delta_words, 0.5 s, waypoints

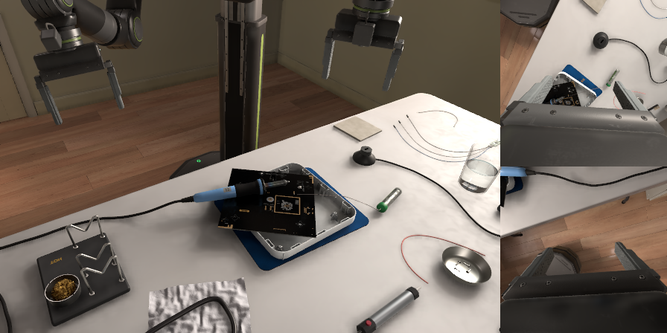R -311 356 645, 19 96 -18, -92 11 -38, 110. L 222 287 684, 0 100 0, 92 0 -40, 110. Camera 1253, 2 60 80, 100 -3 0

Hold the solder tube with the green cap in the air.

R away 1 L right 14 down 23 near 15 tipnear 3 cw 3 tipleft 2 close 47
